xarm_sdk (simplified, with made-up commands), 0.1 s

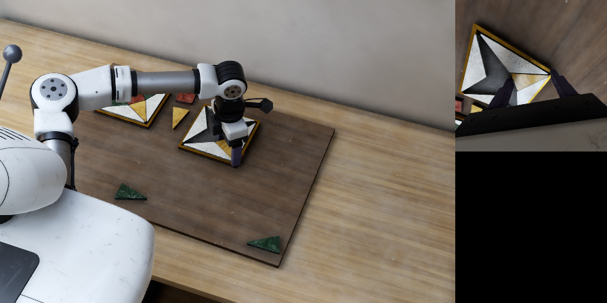R 757 -124 36, 0 0 -100, -75 -66 0, 76. Base. Camera -225 -464 1279, 60 21 -77, 34 -94 1
arm.set_servo_cartesian([756.8, -124.1, 36.1, -179.9, 0.1, -48.5])
arm.set_gripper_position(586)
base.move(0.0, 0.0, 0.0)

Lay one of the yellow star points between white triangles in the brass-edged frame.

arm.set_servo_cartesian([756.9, -123.9, 38.4, -179.8, 0.1, -48.5])
arm.set_gripper_position(648)
base.move(0.0, -0.1, 0.0)
